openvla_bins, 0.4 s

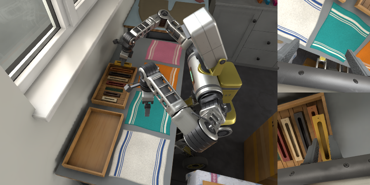R -105 -202 1243, -24 55 80, 24 -76 60, 24. L 38 50 859, 0 62 78, 0 -78 62, 110. Base. Camera 931, 0 -62 -78

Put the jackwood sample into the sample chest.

108 182 85 128 127 126 0 128 128 128 128 128 128 255 128 128 128
